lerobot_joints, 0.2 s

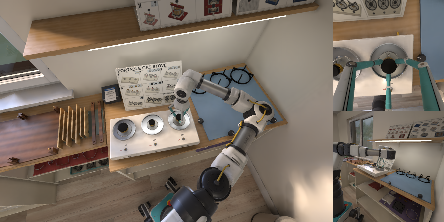R joints 93 84 -77 112 -87 99 1, 422 -392 908, 0 0 -100, -89 -45 0, 43, tips 0 -27 198, 24 15 199, -25 14 199. Torso joints 258. Base. Head -39 60. Camera 132 -53 1765, 38 -31 -87, -63 -77 0
{"j1.pos": 92.5, "j2.pos": 84.4, "j3.pos": -76.5, "j4.pos": 112.1, "j5.pos": -87.0, "j6.pos": 98.5, "j7.pos": 1.3, "grip.pos": 25, "thumb_x.pos": 0.0, "thumb_y.pos": -26.7, "thumb_z.pos": 198.0, "index_x.pos": 24.4, "index_y.pos": 14.8, "index_z.pos": 198.8, "middle_x.pos": -24.6, "middle_y.pos": 14.4, "middle_z.pos": 198.7, "t1.pos": 258.2, "forward.pos": 0.0, "left.pos": 0.0, "turn_left.pos": 0.0, "pan.pos": -39.4, "tilt.pos": 60.2}

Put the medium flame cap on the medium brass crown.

{"j1.pos": 92.5, "j2.pos": 84.4, "j3.pos": -76.5, "j4.pos": 112.2, "j5.pos": -87.0, "j6.pos": 98.5, "j7.pos": 1.4, "grip.pos": 20, "thumb_x.pos": 0.0, "thumb_y.pos": -27.7, "thumb_z.pos": 198.0, "index_x.pos": 24.4, "index_y.pos": 14.8, "index_z.pos": 199.8, "middle_x.pos": -24.6, "middle_y.pos": 14.4, "middle_z.pos": 199.7, "t1.pos": 258.2, "forward.pos": 0.0, "left.pos": 0.0, "turn_left.pos": 0.0, "pan.pos": -39.4, "tilt.pos": 60.2}
